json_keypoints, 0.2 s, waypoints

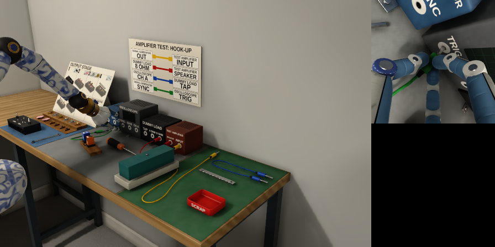R 670 258 49, 71 20 -67, 55 -76 36, 9, tips 0 -15 146, 7 4 144, -13 7 147. Base. Camera 110 -1204 631, 51 79 -35, 84 -55 -1
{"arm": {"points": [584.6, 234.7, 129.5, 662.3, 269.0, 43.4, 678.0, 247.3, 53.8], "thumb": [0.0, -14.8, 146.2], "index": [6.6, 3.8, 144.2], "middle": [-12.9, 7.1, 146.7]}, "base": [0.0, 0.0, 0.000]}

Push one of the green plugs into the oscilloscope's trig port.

{"arm": {"points": [577.6, 232.6, 111.2, 660.4, 269.4, 30.9, 677.1, 245.1, 43.3], "thumb": [0.0, -16.8, 146.2], "index": [7.9, 3.9, 144.2], "middle": [-14.1, 6.6, 146.7]}}
